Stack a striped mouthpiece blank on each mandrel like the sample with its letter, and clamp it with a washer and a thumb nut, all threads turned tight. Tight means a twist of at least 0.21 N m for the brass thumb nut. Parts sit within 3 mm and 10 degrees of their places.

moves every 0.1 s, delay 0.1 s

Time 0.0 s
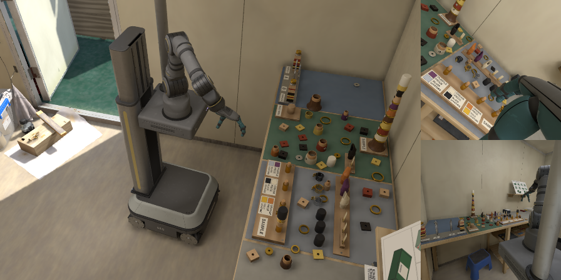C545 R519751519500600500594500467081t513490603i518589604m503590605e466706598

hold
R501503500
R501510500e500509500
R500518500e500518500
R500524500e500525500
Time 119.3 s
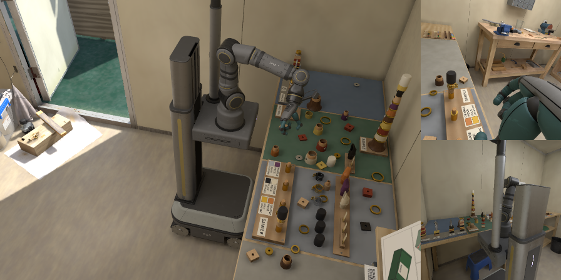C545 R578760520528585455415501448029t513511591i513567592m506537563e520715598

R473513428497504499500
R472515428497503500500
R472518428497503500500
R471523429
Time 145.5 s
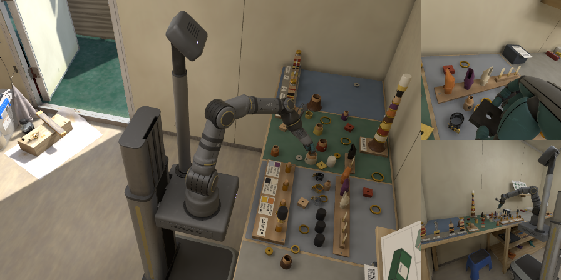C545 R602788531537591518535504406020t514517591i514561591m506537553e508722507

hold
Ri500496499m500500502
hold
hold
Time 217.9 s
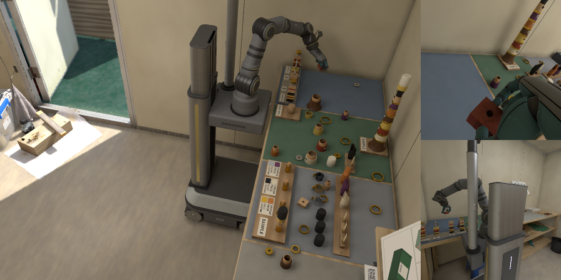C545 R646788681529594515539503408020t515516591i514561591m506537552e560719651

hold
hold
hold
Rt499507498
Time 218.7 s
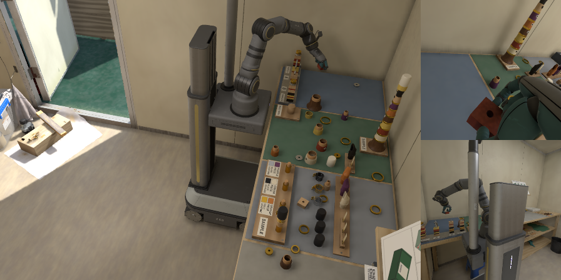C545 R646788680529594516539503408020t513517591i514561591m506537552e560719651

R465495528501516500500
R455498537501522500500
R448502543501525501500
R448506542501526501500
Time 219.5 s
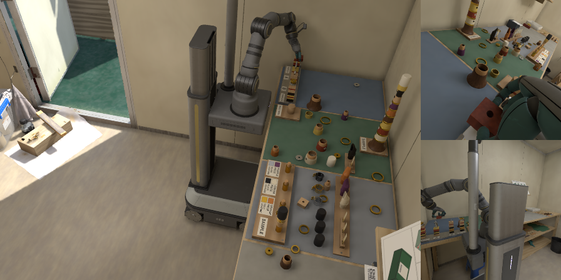C545 R619790702534594503496505400020t513517591i514561591m506537552e559725664

hold
hold
hold
R503499504501502500500
R505499509501503500500
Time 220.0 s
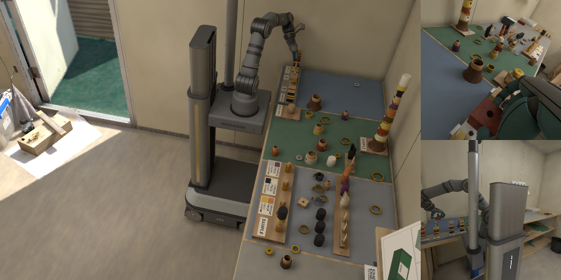C545 R617791703534594502493505400020t513517591i514561591m506537552e559725666

R506501511501503499500
R505504510500502499500
R503505506500502499500
R502506503
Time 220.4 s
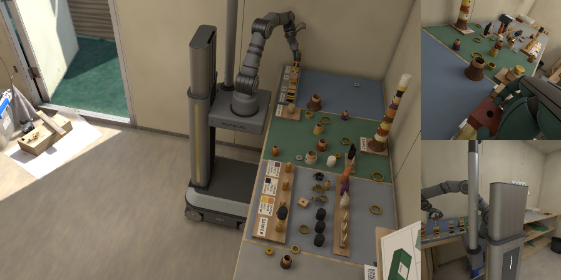C545 R619791707535594501489505401020t513517591i514561591m506537552e561728669

R501508500
R501510499501500500500
R500513498
R500515498
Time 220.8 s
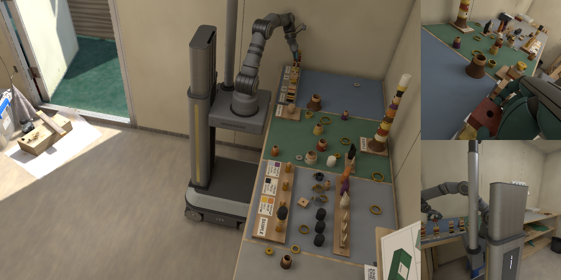C545 R619794708535594501488506401020t513517590i514561591m506537552e561730671

R500511499
hold
hold
hold
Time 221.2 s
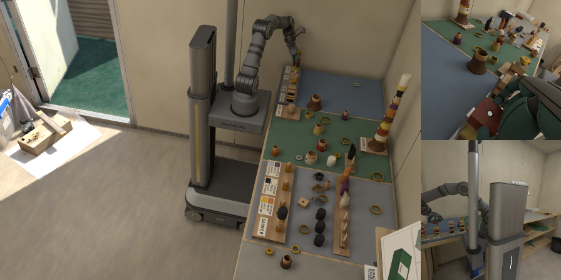C545 R619799708535594501488506401020t513517591i514561591m506537552e562730671

R500505499
R500512499499499501500
R500520499
R500524499499500501500t501505498i501493498
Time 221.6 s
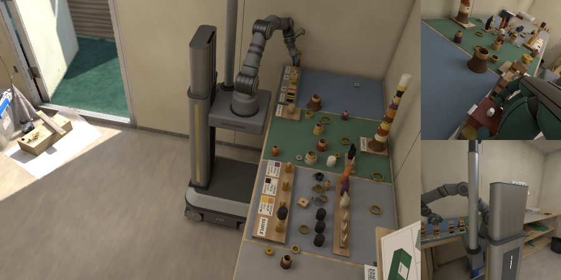C545 R619801708535594501489505401020t513517591i514561591m506537552e562731672

R500520499t500502500i500498500
R500513499t500499500i500501500
Ri500501500
Rt499498500i500502500
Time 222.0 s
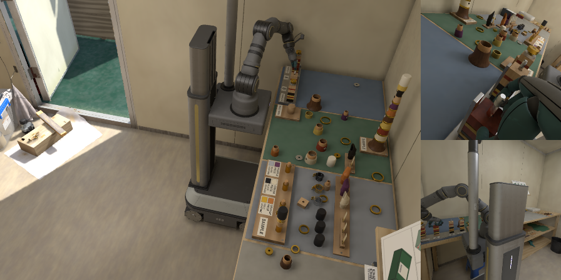C545 R619808708534594500488504401022t513516591i514562592m506537552e563733674

Rt500497500i500502500
Rt500495500i500505500m500500502
Rt499496500i499504500m500499505
Rt499498500m500499507
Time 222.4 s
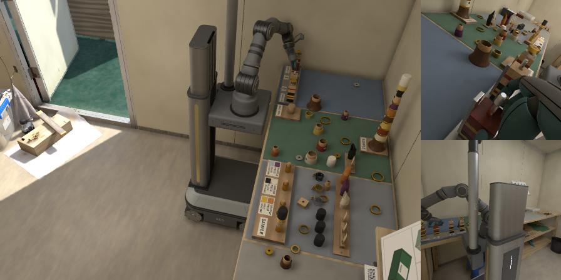C545 R619808708534594500488505401028t513512591i514566592m506537553e563733674

R501498499m500499506
R501487498m499500505
R501472497t501500500
R502455491500501500500
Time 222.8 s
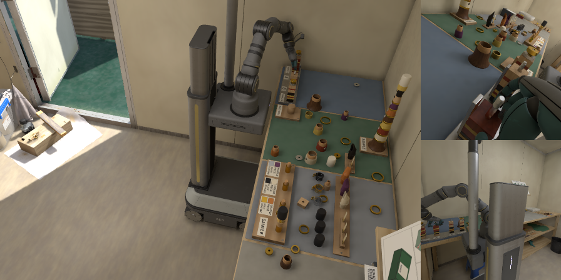C545 R619806708534594500488505401029t512511591i513568592m505536561e563733674

R503444482499502500500
R505443466499504501500
R507449452499505501500
R508460440499506501500
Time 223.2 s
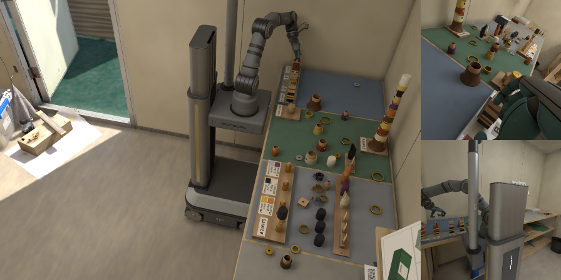C545 R620787700534594499485504401029t513511591i513568592m505536562e561726667

R508469433499507501500
R507479428499507502500
R506486426500507502500
R505492424499507501500
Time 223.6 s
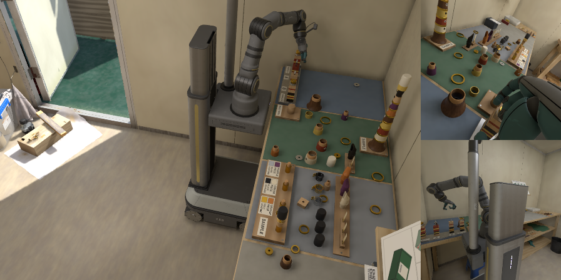C545 R623776675532595496477503403029t513511591i513568592m505536562e557718652

R504495424499507501500
R502499424499507501500
R502502425500506502500
R500505424499506501500
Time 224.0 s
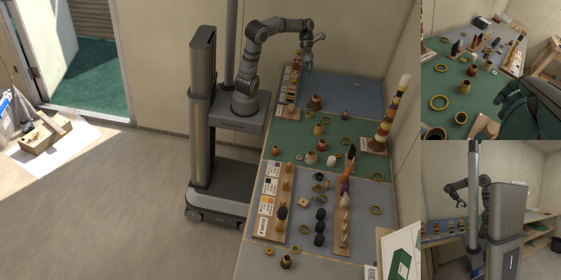C545 R624774647530595493469503405029t513511591i513568592m505536562e551715637

R499507424499506501500
R497509425499506501500
R496510426499505501500e488501481
R495511426499504501500e489502483
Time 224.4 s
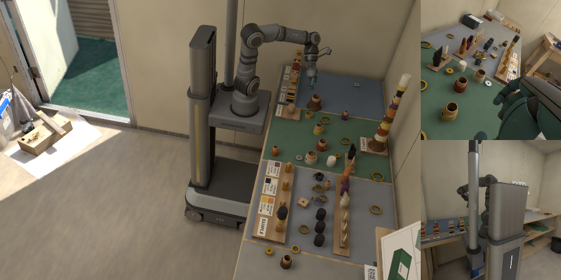C545 R623777620528596490462502407029t513511591i513568592m505536562e545714628

R494513426500504501500e492502487
R493514426500504500500
R492515427499504500500
R491516427499503500500
